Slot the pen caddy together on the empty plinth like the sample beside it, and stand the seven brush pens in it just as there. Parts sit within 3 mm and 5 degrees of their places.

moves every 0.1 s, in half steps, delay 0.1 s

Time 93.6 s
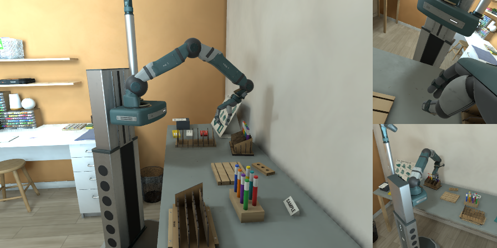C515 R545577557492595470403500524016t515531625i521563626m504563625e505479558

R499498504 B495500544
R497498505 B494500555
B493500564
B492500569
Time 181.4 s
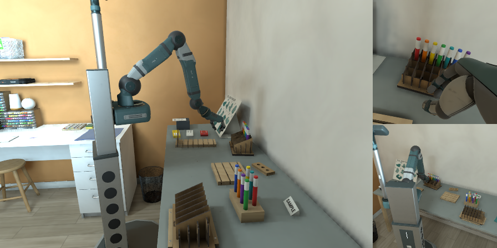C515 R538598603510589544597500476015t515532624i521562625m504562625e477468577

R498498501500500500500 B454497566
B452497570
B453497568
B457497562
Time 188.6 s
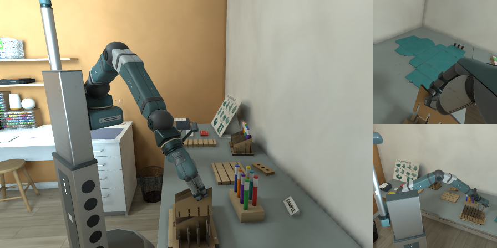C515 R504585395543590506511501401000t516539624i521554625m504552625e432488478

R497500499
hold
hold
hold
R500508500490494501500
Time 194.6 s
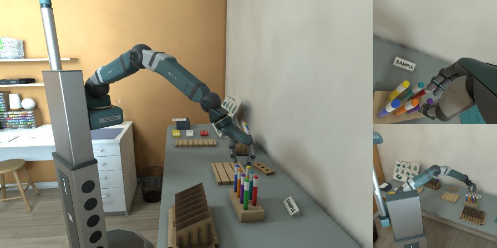C515 R544583444500600500584500446024t515526625i524566625m506565625e451490498

Rt500502500
R501500502
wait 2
B500500501
B499500506
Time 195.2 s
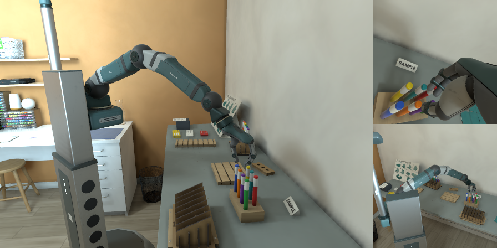C515 R544583445500600500584500446022t515528625i524566626m506565626e451490499

B497500516
B496500526
R501500502 B495500535
B493500543
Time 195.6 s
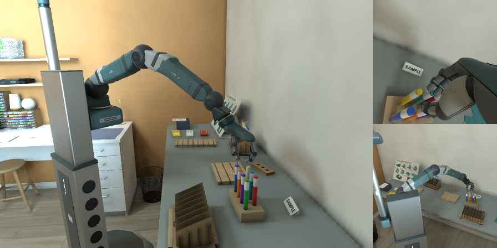C515 R548583454500600500587500452022t515528625i524566626m506565626e453490504

R501500502 B492500551
R498498501 B492500557
B491499565
R501500502500498500500 B490499571
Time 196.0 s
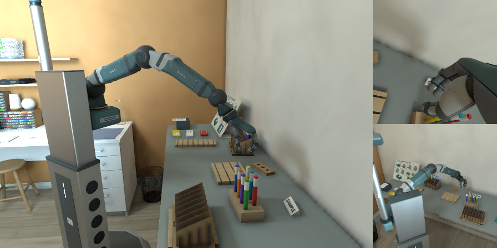C515 R556583482500600500594500467022t515528625i524566626m506565626e454490515

R501500502 B490499573
B490499574
R500500500500500500500 B490499577
R500500500 B490499579
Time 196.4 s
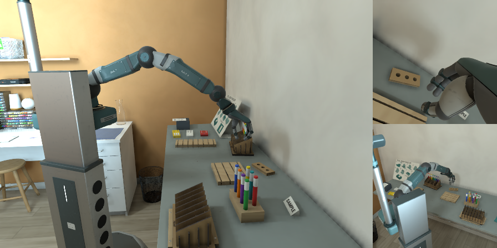C515 R559583522500600500600500490022t515528625i524566626m506565626e452490530

B490499577
B490499574
B491499570
B492499566
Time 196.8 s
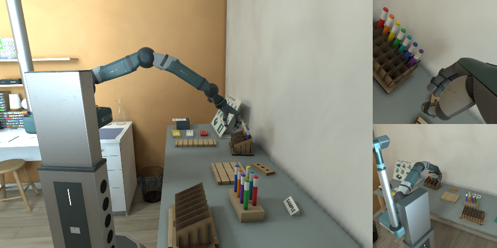C515 R553583561500600500599500514022t515528625i524566626m506565626e447490544

B493499561
B494499552
R500500500 B494499545
R499500498 B496499536
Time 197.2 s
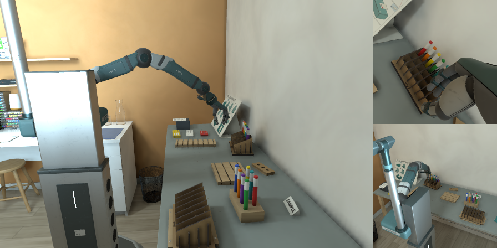C515 R543583588500600500595500531022t515528625i524566626m506565626e441490553

B497499526
R502500499 B499499517
R502500499 B499499507
B494499498
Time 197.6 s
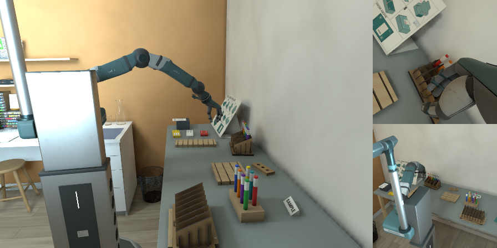C515 R538583598500600500593500537022t515528625i524566626m506565626e439490555

B484499488
B472500474
R502498493 B461501459
B452502450
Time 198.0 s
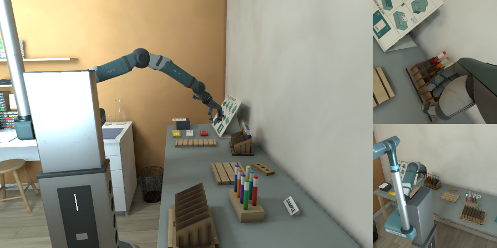C515 R541583585500600499594500534022t515528625i524566626m506565626e443490541

B446503446
R499498498 B441504442
B436505441
B434505441
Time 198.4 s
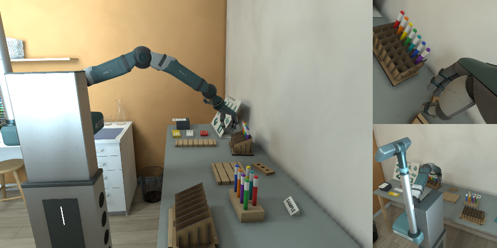C515 R553583534500600500598500520022t515528625i524566626m506565626e449490504

B434505443
B436505445
B441505450
R499500503 B447504456
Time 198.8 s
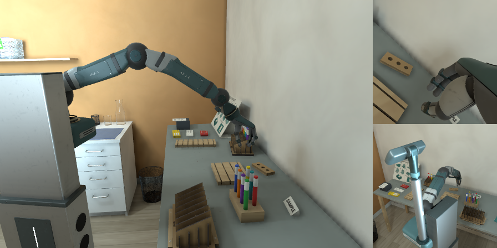C515 R557583474500600500600500503022t515528625i524566626m506565626e450490463

B455504466
B464503474
R499500503 B474503483
R499500504 B485502492
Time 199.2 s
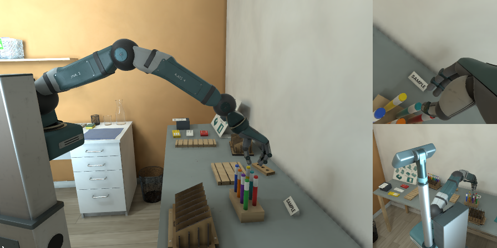C515 R554583436500600500600500492022t515528625i524566626m506565626e447490439

hold
hold
hold
hold
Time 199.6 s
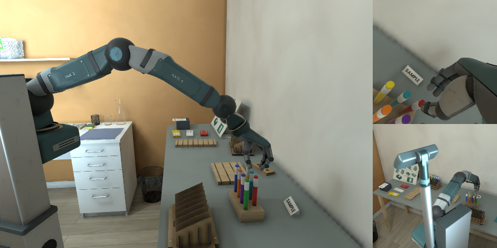C515 R553583434500600500600500492022t515528625i524566626m506565626e446490438

hold
hold
hold
R499524498 B500500500
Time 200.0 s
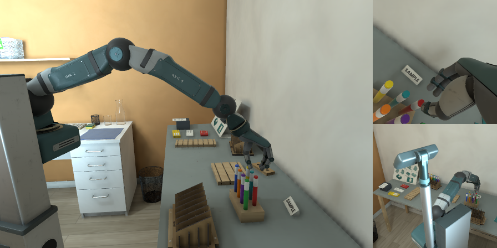C515 R553583433500600500600500492022t515528625i524566626m506565626e446490438

R497548497
R499550498
R500540500t500505500i500494500m500494500
R500524500
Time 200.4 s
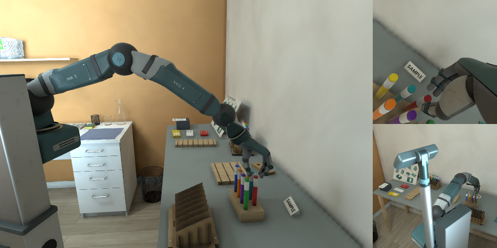C515 R553592432500600500600500492021t515528625i524565626m506565626e449495438

Rt500505500i500494500m500494500
R500500500t500505500i500493500m500494500
Rt500505500i500494500m500494500
Rt499500499i500493499m500499499
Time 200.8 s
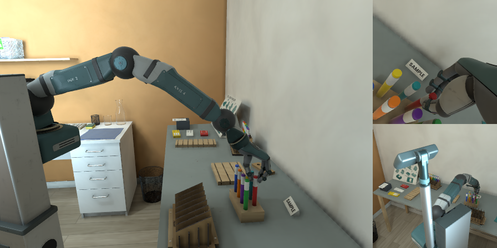C515 R553594433500600500600500492009t516533625i524557626m506558626e449496438

Rt500504498i499497499m500497498
Rt500510497i499497498m500496497
Rt502514496i498497498m500494497
Rt502511497i499497499m500495498
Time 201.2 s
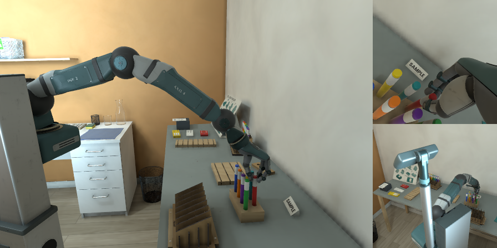C515 R553594433500600500600500492007t515534624i524555625m507557625e449496438

hold
Ri499495498
Rm499494498
hold
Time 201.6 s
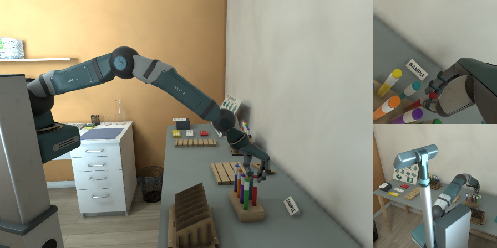C515 R553594433500600500600500492006t515535624i524556626m507557626e449496438

Rt501510497
hold
Rt501511497
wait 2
R500470500i499494498m500494497
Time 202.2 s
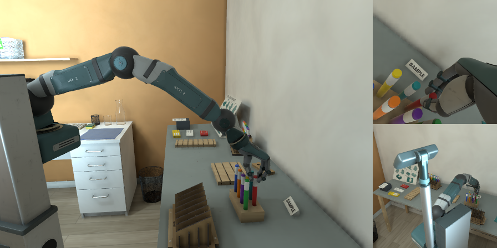C515 R553594432500600500600500492006t515535624i524556625m506557626e449496438

R500436500t501512496
R498400501
R498378501
R496368501t502512496i498494498
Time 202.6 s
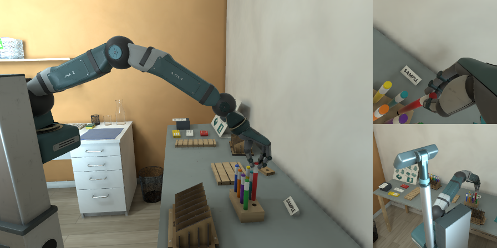C515 R553574433500600500600500492006t515535624i525555625m506557626e444485438

R487370504
R451390511
R411420517
R383456520499498498500
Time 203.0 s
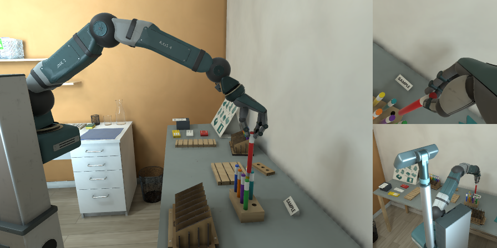C515 R543551435501600500600499492006t516535624i524556625m506557626e431466440

R369486522
R365504523500498500500
R367514522500498500500
R386546518
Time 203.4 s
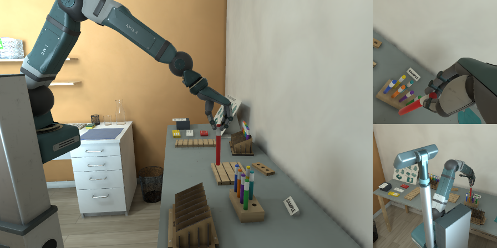C515 R514550439503600500600497494006t516535624i524556625m506557626e410449442

R414578512501498502500
R454584508
R484568503
R494538502
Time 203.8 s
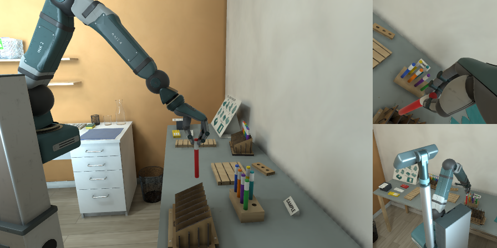C515 R502566441502600500600498494006t516535624i524556625m506557626e411450442

R498512501500500500500
hold
hold
hold
R501532497
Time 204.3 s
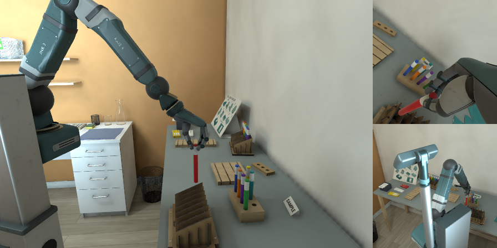C515 R502567441502600500600498494006t516535624i524556625m506557626e412450442

R501564497497498499500
R503584497
R502590499
R498576501
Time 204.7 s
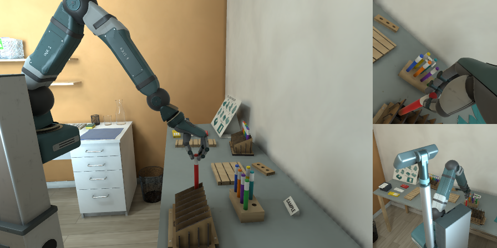C515 R503581441503600499600497495006t516535624i524556625m506557626e424459441

R498556501
R500530500
R500514500
R500508500
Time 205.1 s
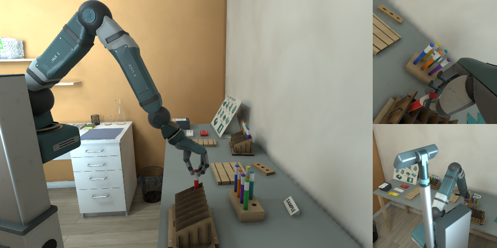C515 R503592441503600499600497495006t516535624i524556625m506557626e429463441

R500508500
hold
hold
R498504501t501509498i499495499m500495498
Rt500503499i500498499m500498499
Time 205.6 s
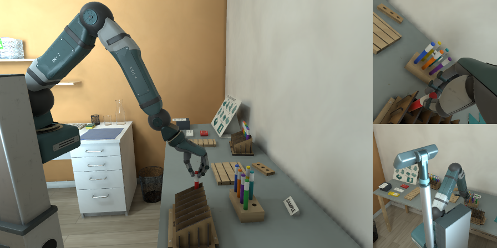C515 R503593441503600499600497495006t515535624i525555626m507557626e430464441

Rt500499500i500501500m500501500
Rt500497500i500504500m500503500
R500504500t500496500i500506500m500505500
Rt500495500i500508500m500507500
Rt500497500i499506500m500505500
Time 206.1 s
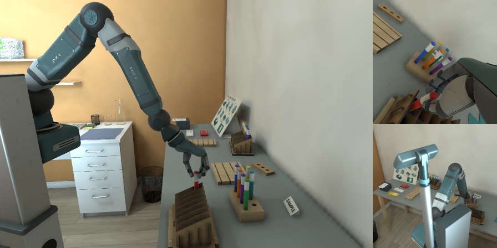C515 R503594441503600499600497495014t515531624i525560625m507561626e430465441

Rt500499500i499503500m500502500
R500484500t500499500i499502500m500501500
R500460500i500501500
R515436502
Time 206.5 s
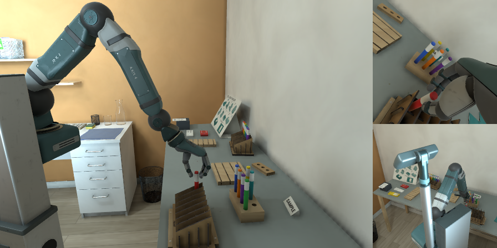C515 R503591441503600499600497495021t515529624i524565626m507565626e427462441

R544424505501498502500
R575438512
R605472520501496502500
R618494524501496502500
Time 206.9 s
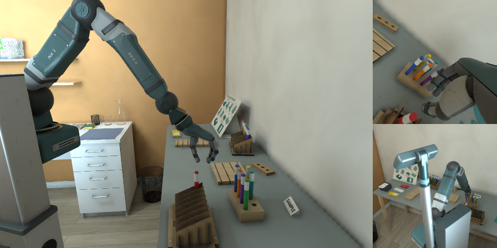C515 R514578442502600499600498497021t515528624i524565626m507565626e427462443

R623500525501496502500
R620502528500496500500
R616506531500496500500
R594522525500496500500
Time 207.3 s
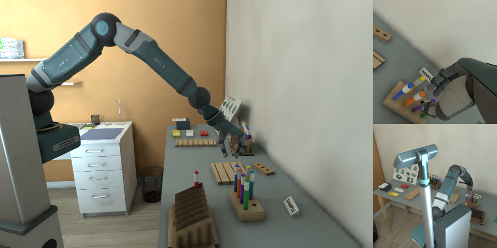C515 R541578448500600500600500500021t515528624i524565626m507565626e441478445

R557542516
R525540507
R508520504
R501506502
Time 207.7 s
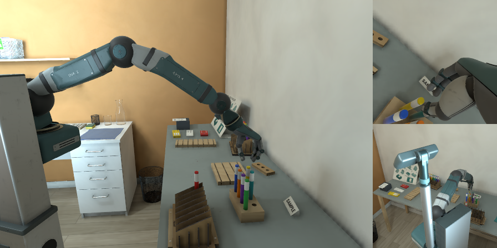C515 R552585451499600500600501502021t515528624i524565626m507565626e446489446

hold
hold
R500520500
R498540501
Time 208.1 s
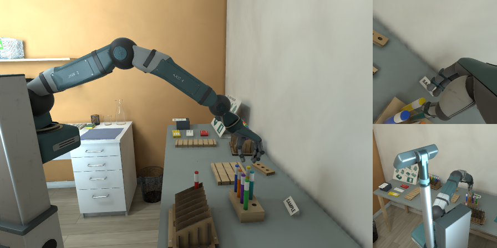C515 R552585451500600500600500502021t515528624i524565626m507565626e447490446

R500544500
R500534500t500505500i500494500m500494500
R497520499
R500508500t500505500i500494500m500494500
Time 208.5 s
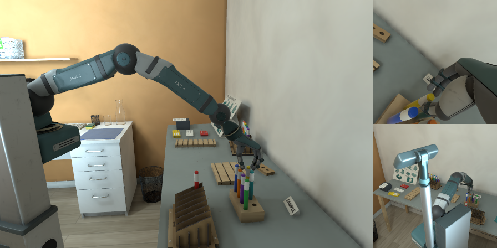C515 R552594451500600500600500502017t515530624i524563626m507562626e448494446

Rt500505500i500494500m500494500
Ri500494500m500494500
Rt500499500i500493500m500499500
Rt500505498i499498499m499497498
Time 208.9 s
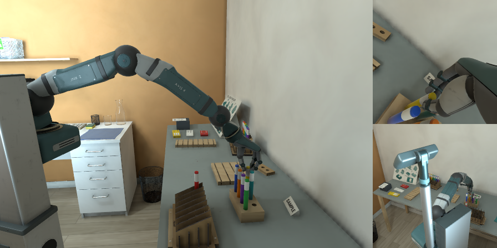C515 R552594451500600500600500502009t515532625i524557626m507557627e448494446

Rt501511496i499497498m499496497
Rt501512497i499499498
Ri499497498
Rt501509498
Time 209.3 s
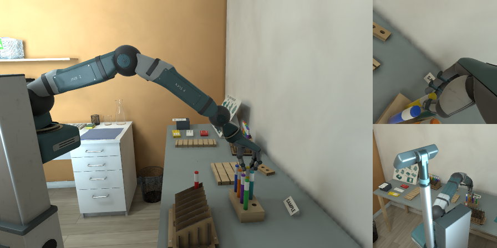C515 R552594451500600500600500502007t515534624i524557626m506557625e448494446

R500496500
R500472500
R498444501
R498410501
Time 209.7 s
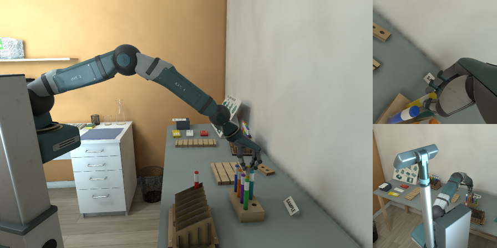C515 R552590451500600500600500502007t515534624i524557625m506557625e447491446

R500386500
R500376500500500500500
R495374497
R474388483500502500500
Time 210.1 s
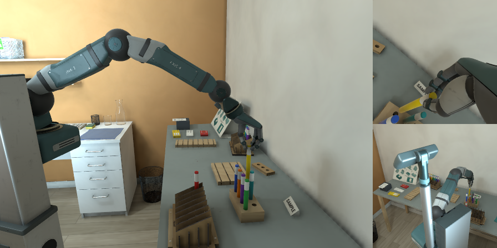C515 R552566451500600500600500502007t515535624i524557625m506557625e440477446

R450408465500506500500
R419446450500508500500
R399482439500510500500t500509497i499495498m500495498
R389498438500512500500t500511496i499494498
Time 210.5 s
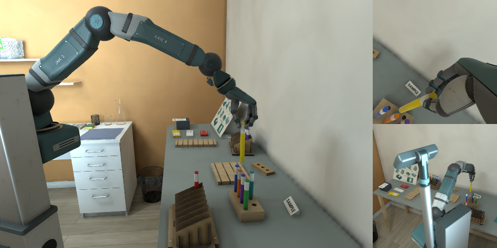C515 R538550443501600500600499497007t515535624i524557625m506557625e425460442

R386502441500512500500m500494497
R382506444500512500500
R386514449500512500500t502511497
R413548462500510500500
